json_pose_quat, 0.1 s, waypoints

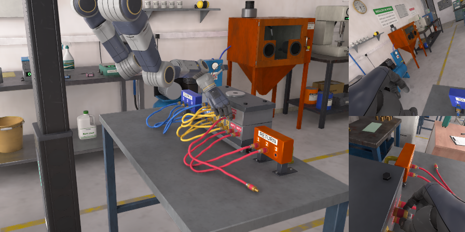R 594 -67 996, 46 6 -89, -15 -98 -14, 5, tips 14 35 123, 16 64 127, 7 45 63, -10 43 56, -22 42 51. L 448 472 1242, 42 1 -91, -72 -61 -34, 19, tips 15 -23 124, 15 -71 126, 7 -44 74, -10 -41 66, -22 -39 59. Base. Camera -255 -1199 1445, 44 84 -31, 89 -46 0
{"right": {"position": [0.594, -0.067, 0.996], "rotation": [0.050, -0.967, 0.090, -0.234], "gripper": 0.005, "thumb": [0.014, 0.035, 0.123], "index": [0.016, 0.064, 0.127], "middle": [0.007, 0.045, 0.063], "ring": [-0.010, 0.043, 0.056], "little": [-0.022, 0.042, 0.051]}, "left": {"position": [0.448, 0.472, 1.242], "rotation": [0.100, -0.877, 0.431, -0.190], "gripper": 0.019, "thumb": [0.015, -0.023, 0.124], "index": [0.015, -0.071, 0.126], "middle": [0.007, -0.044, 0.074], "ring": [-0.010, -0.041, 0.066], "little": [-0.022, -0.039, 0.059]}, "base": [0.000, 0.000, 0.000]}

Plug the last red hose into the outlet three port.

{"right": {"position": [0.593, -0.067, 0.996], "rotation": [0.046, -0.967, 0.093, -0.233], "gripper": 0.008, "thumb": [0.014, 0.032, 0.123], "index": [0.015, 0.067, 0.126], "little": [-0.021, 0.041, 0.051]}, "left": {"position": [0.448, 0.471, 1.242], "rotation": [0.100, -0.878, 0.430, -0.186], "gripper": 0.020, "index": [0.015, -0.072, 0.126], "middle": [0.007, -0.044, 0.075], "little": [-0.022, -0.039, 0.060]}}
